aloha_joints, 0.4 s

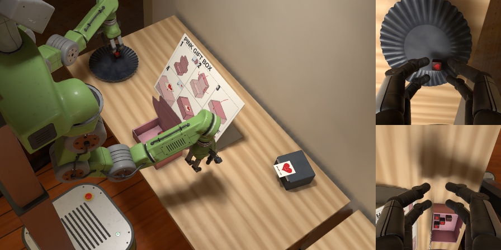R joints 20 -21 64 70 61 -149 -139, 436 -326 146, 0 0 -100, -100 0 0, 26, tips 18 -21 147, 18 21 147, -18 21 147, -18 -21 147. L joints 23 13 45 38 39 -118 -76, 547 397 84, 0 0 -100, 5 100 0, 31, tips 18 24 146, 18 -24 146, -18 -23 147, -18 23 147. Torso joints 760. Base. Camera -162 -839 1547, 40 39 -83, 76 -65 5
[0.404, 0.224, 0.779, 0.667, 0.687, -2.051, -1.334, 0.25, 0.018, 0.024, 0.146, 0.018, -0.024, 0.146, -0.018, -0.023, 0.147, -0.018, 0.023, 0.147, 0.350, -0.362, 1.115, 1.224, 1.067, -2.598, -2.431, 0.21, 0.018, -0.021, 0.147, 0.018, 0.021, 0.147, -0.018, 0.021, 0.147, -0.018, -0.021, 0.147, 0.760, 0.000, 0.000, 0.000]

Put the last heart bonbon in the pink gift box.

[0.403, 0.225, 0.761, 0.669, 0.678, -2.029, -1.350, 0.26, 0.018, 0.026, 0.146, 0.018, -0.026, 0.146, -0.018, -0.026, 0.147, -0.018, 0.026, 0.147, 0.349, -0.362, 1.115, 1.224, 1.067, -2.598, -2.431, 0.20, 0.018, -0.021, 0.147, 0.018, 0.021, 0.147, -0.018, 0.021, 0.147, -0.018, -0.021, 0.147, 0.760, 0.000, 0.000, 0.000]
